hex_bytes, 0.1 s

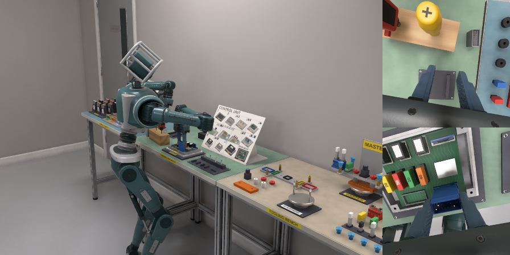R -61 796 2388, 0 100 0, 60 0 -80, 43. L -196 711 2760, -23 97 -11, -46 -1 89, 36. Base. Camera 880, 0 28 96, 100 0 0

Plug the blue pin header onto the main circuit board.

7FF7FE824800800800AEF800800800800800800ACA800800800
